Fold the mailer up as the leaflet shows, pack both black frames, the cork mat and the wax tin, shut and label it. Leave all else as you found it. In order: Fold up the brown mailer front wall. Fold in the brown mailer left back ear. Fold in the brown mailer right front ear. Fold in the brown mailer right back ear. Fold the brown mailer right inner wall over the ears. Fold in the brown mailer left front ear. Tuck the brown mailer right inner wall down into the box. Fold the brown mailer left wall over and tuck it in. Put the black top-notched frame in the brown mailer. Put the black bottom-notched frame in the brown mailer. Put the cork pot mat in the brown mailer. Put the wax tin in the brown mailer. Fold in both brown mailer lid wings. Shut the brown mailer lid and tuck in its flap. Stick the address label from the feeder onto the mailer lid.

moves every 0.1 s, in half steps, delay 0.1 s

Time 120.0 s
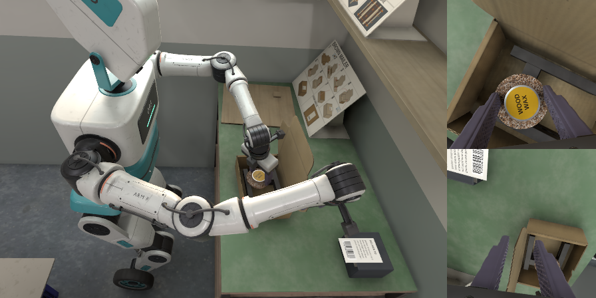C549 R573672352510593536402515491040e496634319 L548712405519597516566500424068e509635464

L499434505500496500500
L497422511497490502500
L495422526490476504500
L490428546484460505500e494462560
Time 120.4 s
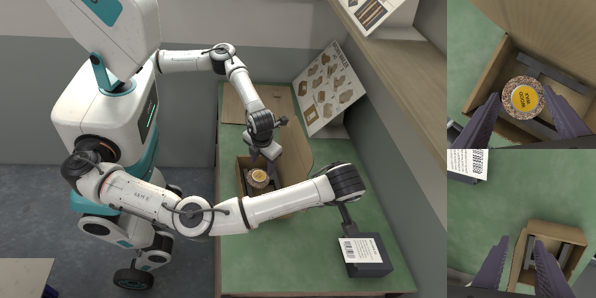C549 R573672352510593536402515491040e496634319 L548696408517598515572498431068e508627468

L486432558479450508500e492464575
L486432562478446511500e487474583
L487434564477444512500
L487434564478442511489
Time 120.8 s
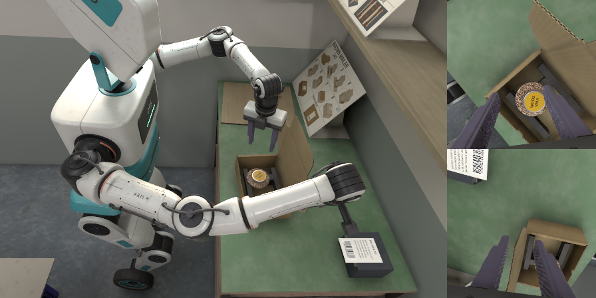C549 R573672352510593536402515491040e496634319 L545681422506600502594495466068e506621486

L495432564479444508500
L506436560482448504478
L525448548487458501500
L546460533492472495483
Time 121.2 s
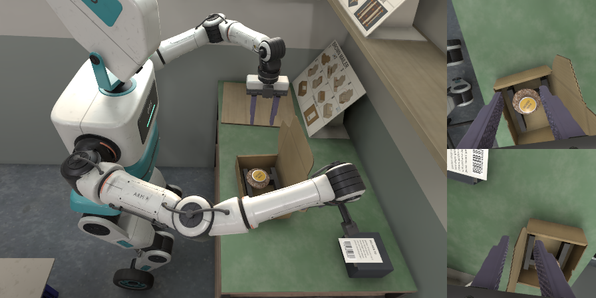C549 R573672352510593536402515491040e496634319 L546667434505599490600496504046e500618500

L567474518500484488500
L579484510505494485500
L569490505506498487500
L549494503505498490500
